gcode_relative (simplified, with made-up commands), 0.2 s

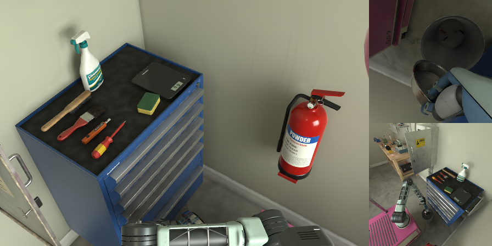R 614 -115 489, -28 -96 -6, 12 2 -99, 0, tips 10 31 104, 17 41 104, 2 40 103, -11 41 102, -24 44 92. Camera 127 581 2036, 41 -55 -73, -82 -57 -3

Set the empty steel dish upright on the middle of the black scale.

G91 G1 X-0.6 Y0.8 Z9.8 A0.8 B-0.1 C-1.0 S0.0
